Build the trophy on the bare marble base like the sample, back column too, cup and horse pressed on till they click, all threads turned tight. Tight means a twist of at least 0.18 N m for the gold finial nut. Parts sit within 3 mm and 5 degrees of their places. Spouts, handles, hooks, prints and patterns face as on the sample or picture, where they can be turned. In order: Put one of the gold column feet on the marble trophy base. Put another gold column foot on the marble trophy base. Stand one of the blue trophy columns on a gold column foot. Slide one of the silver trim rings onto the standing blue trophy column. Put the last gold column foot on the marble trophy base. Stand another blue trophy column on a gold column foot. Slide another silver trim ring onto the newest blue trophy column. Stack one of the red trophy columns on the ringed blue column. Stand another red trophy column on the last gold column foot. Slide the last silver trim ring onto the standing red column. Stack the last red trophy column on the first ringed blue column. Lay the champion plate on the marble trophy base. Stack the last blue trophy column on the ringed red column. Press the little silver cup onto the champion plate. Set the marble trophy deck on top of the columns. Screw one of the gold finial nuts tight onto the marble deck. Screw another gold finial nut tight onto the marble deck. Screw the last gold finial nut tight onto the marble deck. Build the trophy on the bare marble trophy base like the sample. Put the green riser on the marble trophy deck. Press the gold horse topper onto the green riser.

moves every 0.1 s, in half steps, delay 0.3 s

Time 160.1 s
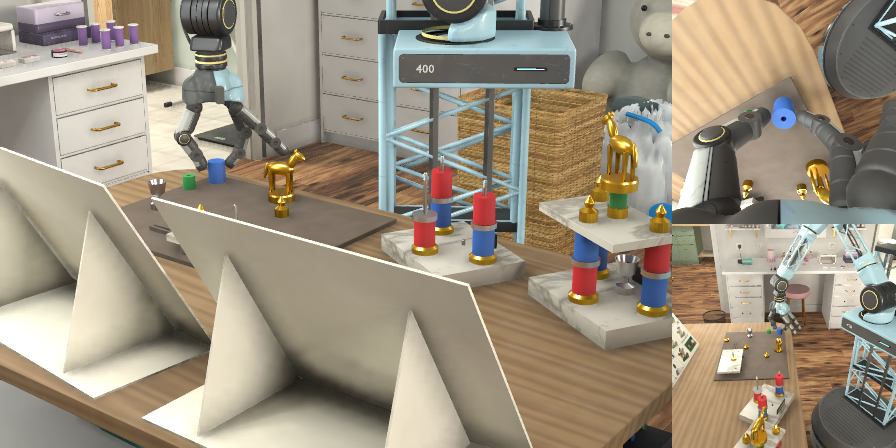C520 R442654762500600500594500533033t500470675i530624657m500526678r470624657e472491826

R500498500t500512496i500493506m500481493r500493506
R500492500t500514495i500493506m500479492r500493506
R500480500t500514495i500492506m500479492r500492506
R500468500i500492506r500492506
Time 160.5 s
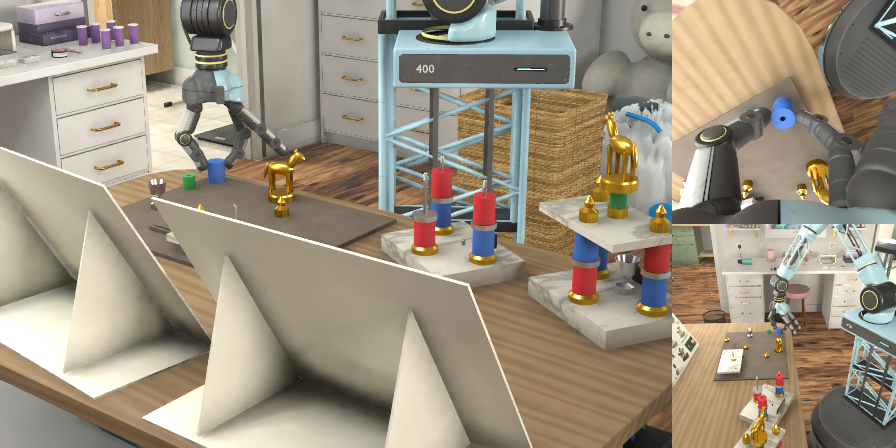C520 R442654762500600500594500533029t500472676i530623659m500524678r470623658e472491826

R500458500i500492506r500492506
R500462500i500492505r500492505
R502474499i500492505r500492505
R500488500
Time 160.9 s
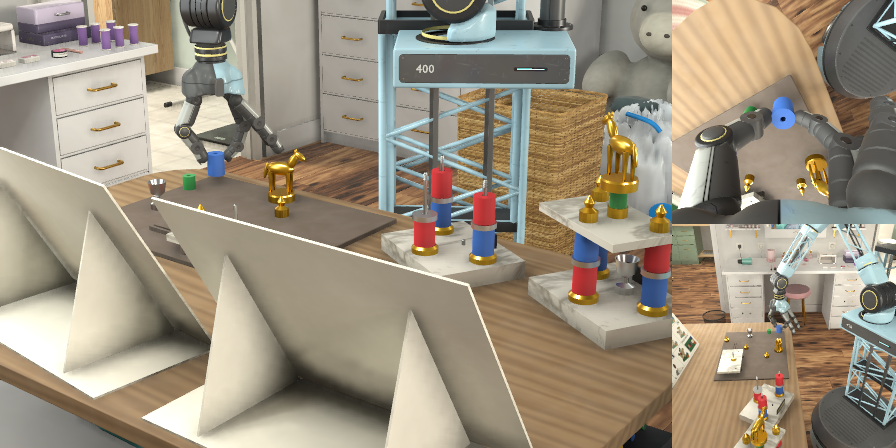C520 R442650762500600499594500533027t500473675i530614666m500523678r470614665e475489827

Ri500493504r500494504
hold
hold
R503486497i500497501r500500499
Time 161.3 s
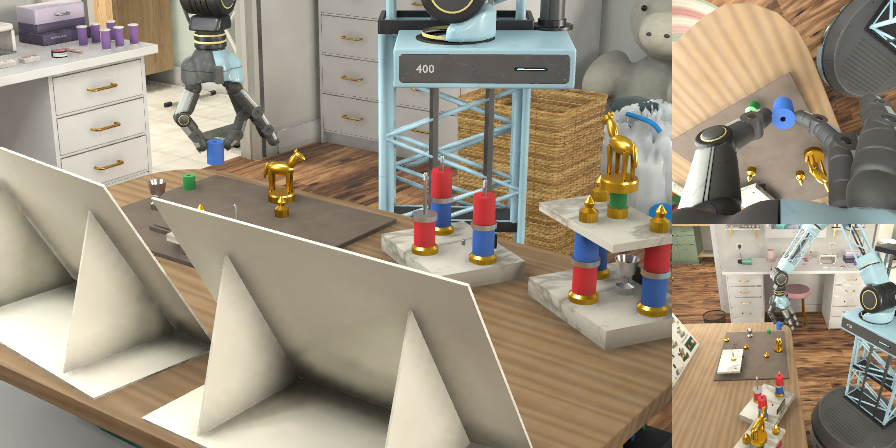C520 R442644762500600500594500533027t500473675i530604672m500523678r470605672e478486829

R508472493
R521458476i500498501r500500499
R537454454i500497501r500496502
R553456433r500494503
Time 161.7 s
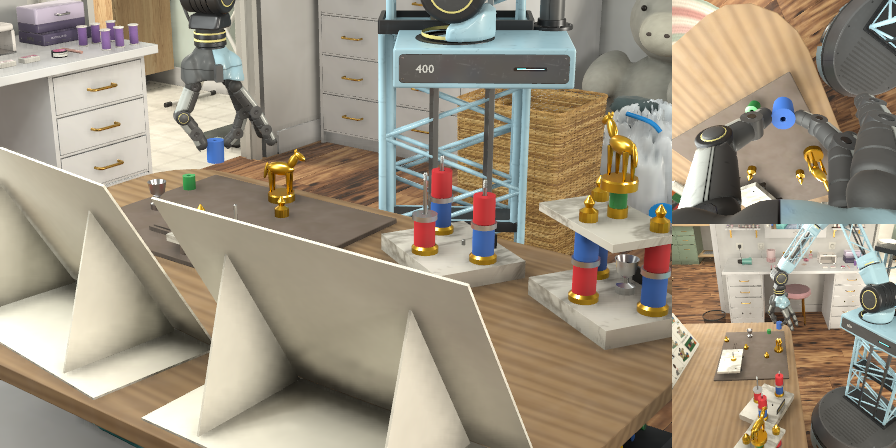C520 R442642762500600500594500533027t500473675i530599675m500523678r470601674e479486829

R566460421
R569464415e521482457
R571464417e520486459
R571464417500500497500e521486457
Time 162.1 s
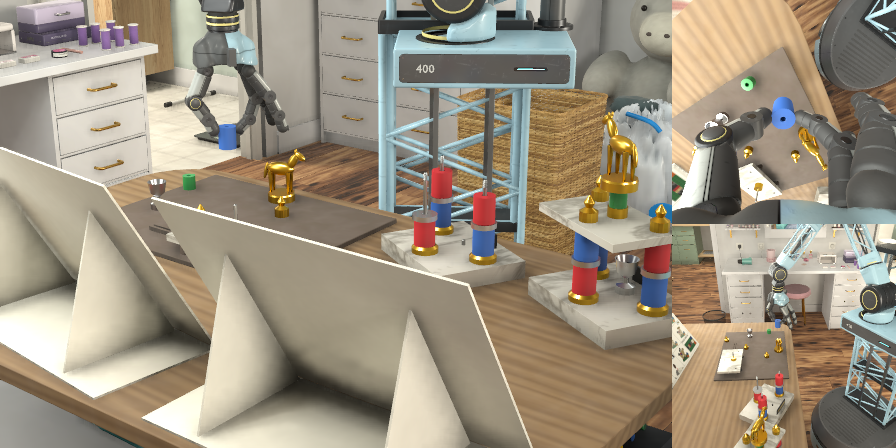C520 R450634752500600500594501533027t500473675i530595676m500523678r470597675e485480825

R571466414e521488455
R572470413e516492451
R572476413
R572480413
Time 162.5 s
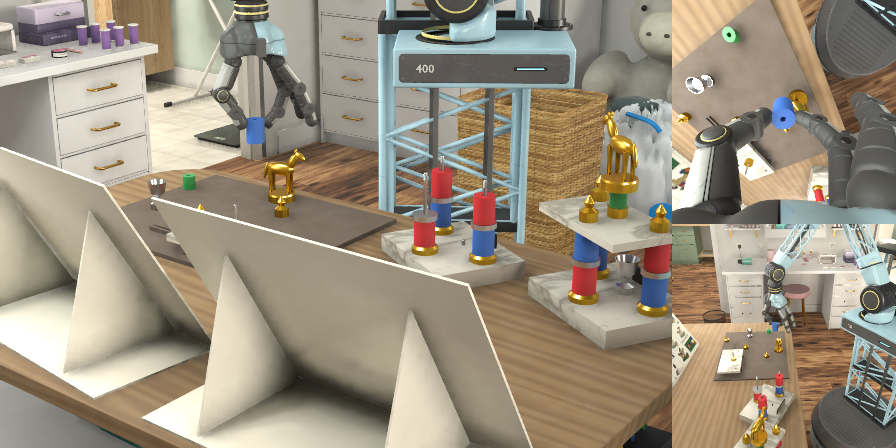C520 R466626735500600500594500533027t500473675i530595676m500523678r470596676e491476816

R572484413
R572484413
R571484411
R574484411
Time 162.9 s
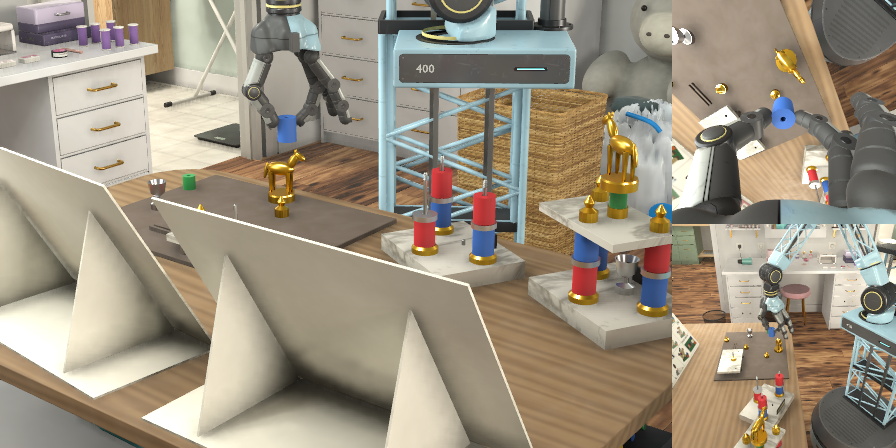C520 R481621717500600500594500533027t500473675i530595676m500523678r470596676e494475805

R574484411
R574484411
R574484411
R574486411
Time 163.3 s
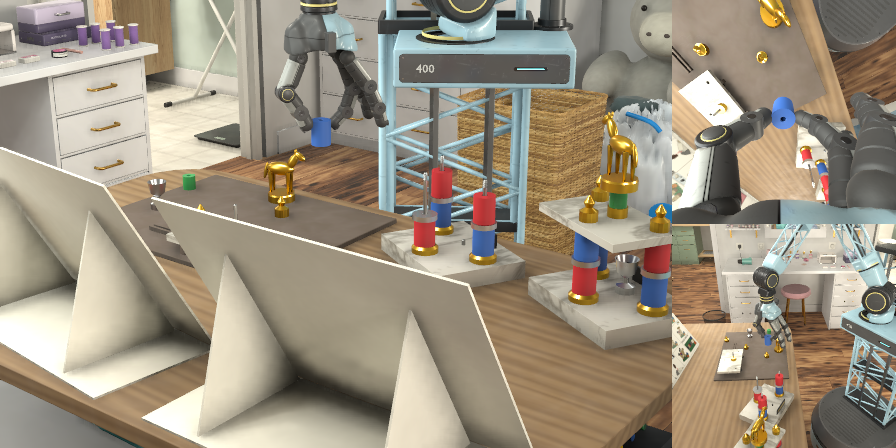C520 R496618699500600501594499533027t500473675i530595676m500523678r470596676e496476792

R572484413499498498500
R572484413
R572484413499500498500e510528433
R571484414e513528433
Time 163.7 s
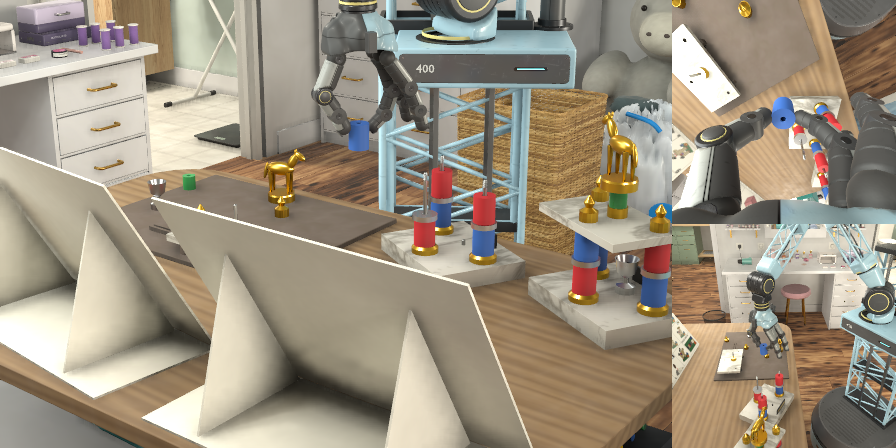C520 R512615681501600501594499533027t500473675i530595676m500523678r470596676e499479778

R568486419e515528436
R555494436
R541506453
R522516473
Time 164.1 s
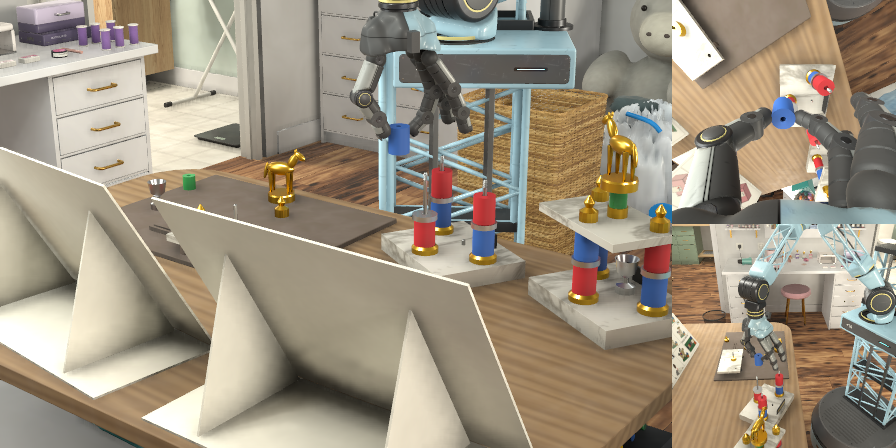C520 R527611663501600501594498533027t500473675i530595676m500523678r470596676e502485763

R509520489
R500514497
hold
hold
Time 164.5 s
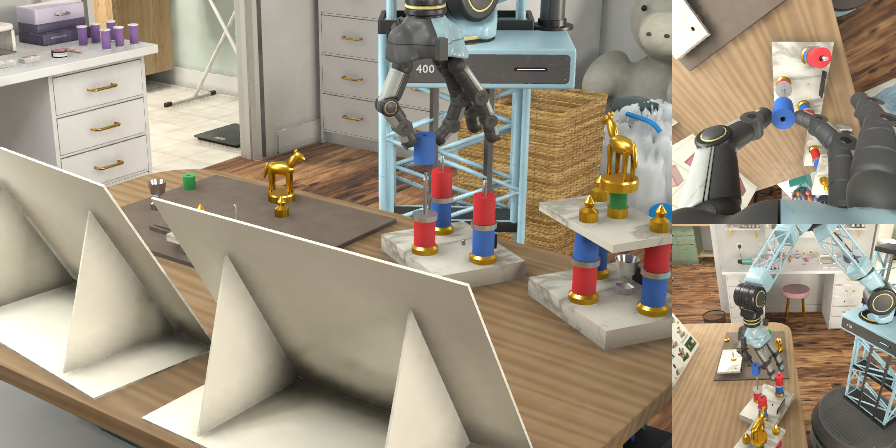C520 R535613655501600501594499533027t500473675i530595676m500523678r470596676e504490753

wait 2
R500506503
R501510504
R501514504
R503514503
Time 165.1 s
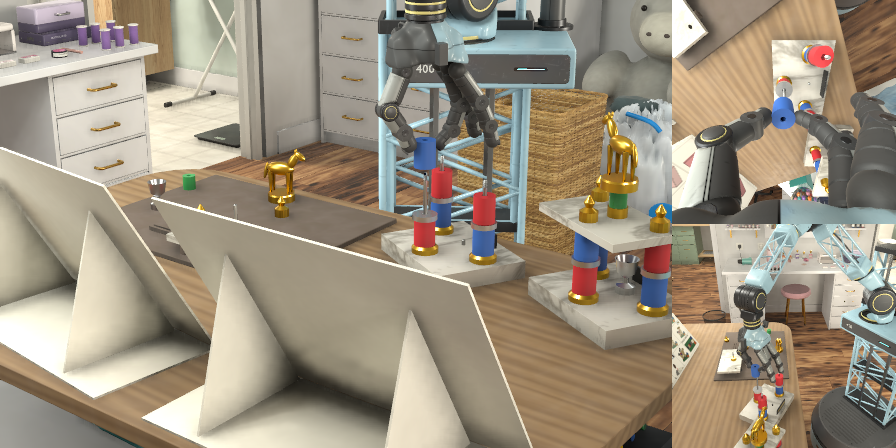C520 R535615654501600500594499533027t500473675i530595676m500523678r470596676e504490753

R501514502
R500512500
hold
hold
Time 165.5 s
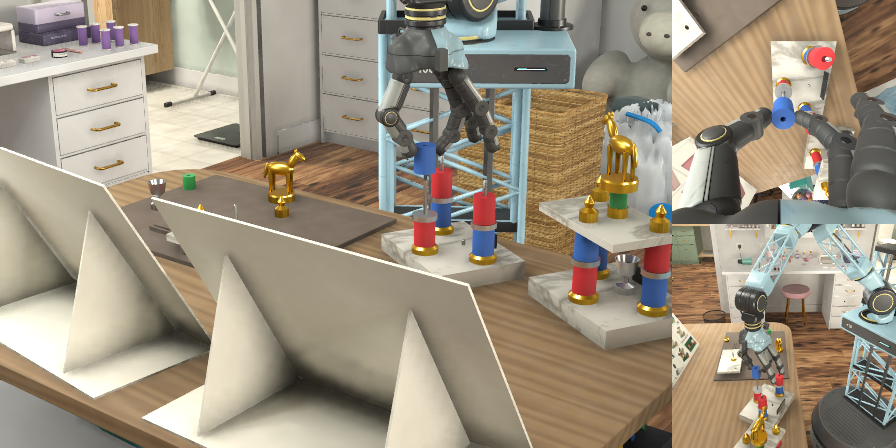C520 R535617655501600500594499533027t500473675i530595676m500523678r470596676e504491752

hold
R500510500
R500522500
R500542500
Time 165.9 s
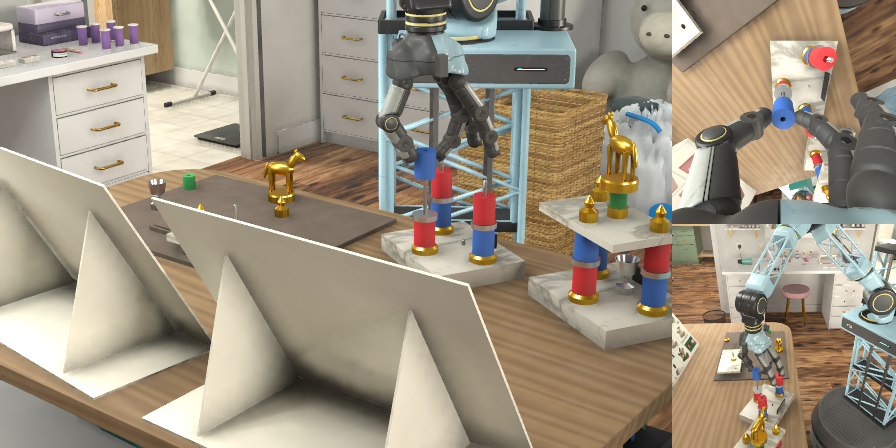C520 R535619655501600500594499533027t500473675i530595676m500523678r470596676e504492751

R500556500
R500556500
R500544500t500510497m500484494r500499500
R500528500t500503499m500494498
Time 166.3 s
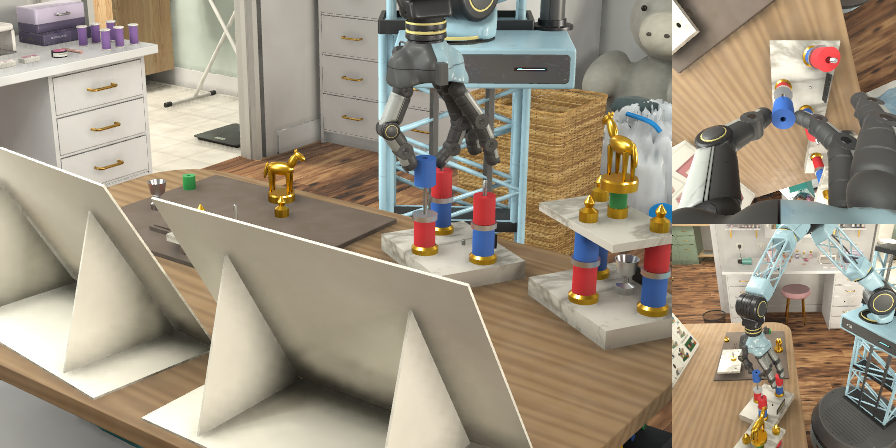C520 R535623655501600500594499533027t500473675i530595676m500523678r470596676e503493750

R500518500t500499500m500500501r500501500
Rm500501500r500501500
Rt500499500
Rt500499500m500500499
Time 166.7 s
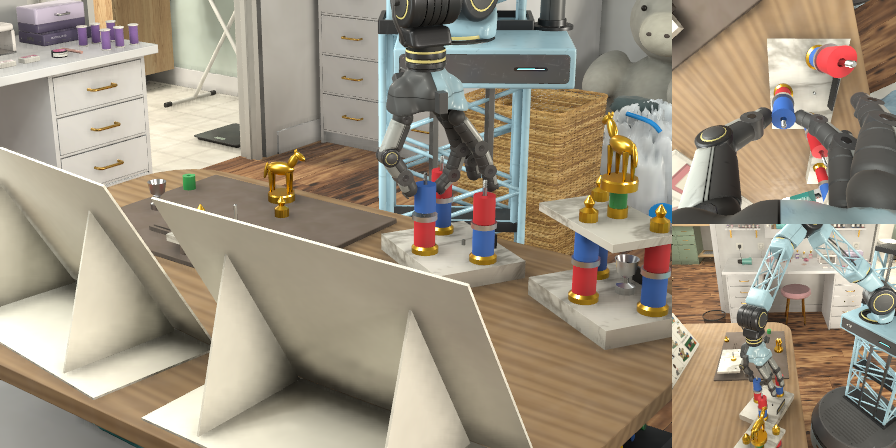C520 R535633655502600500594498533028t500473675i530595676m500524678r470595676e503497745

Rt500497500m500502499
R498498501t500495500m500503500
Rt500496500m500503500
Rt500498500i500513493m500504500r500513493
Ri500520489r500517490
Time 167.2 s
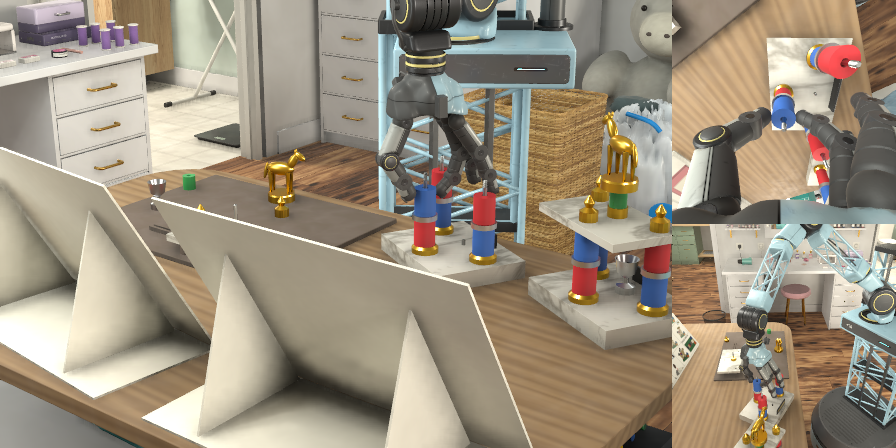C520 R535634655501600500594499533032t500470675i530595676m500526678r470596676e502498745

R500498500i500520488r500516490
R500488500t500500501i500515489r500515489
R500474500t500499501i500511492r500513490
R498454501i500507494m500501501
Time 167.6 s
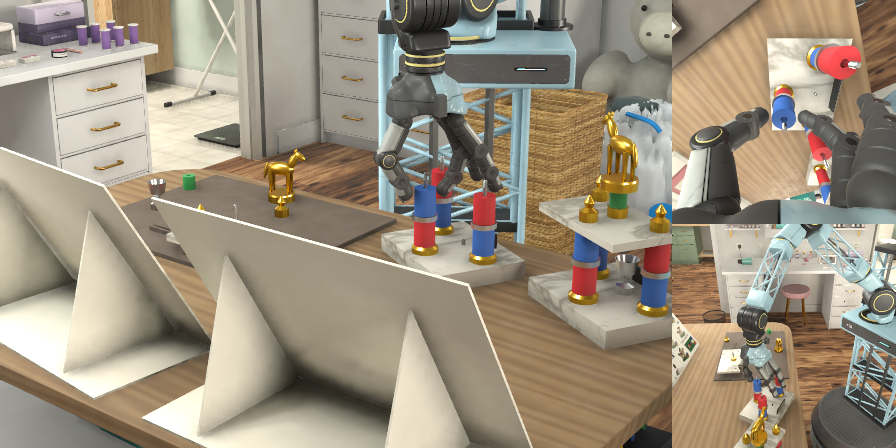C520 R535634655501600500594499533040t500467675i530606670m500530678r470606671e502497745

R497444503i500504496r500505496
R490450506i500502498e497480527
R478468514i500502499e488486526
R457480527r500501499e482486537
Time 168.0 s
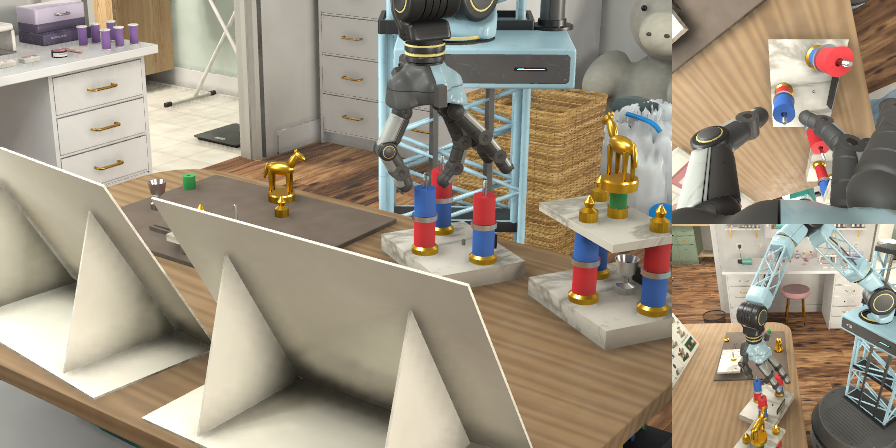C520 R535628655501600500594499533042t500466676i530622659m500531678r470622659e503495748

R438484541e478482548
R420492552e471484555
R409504556e465488554
R404516560e464492553
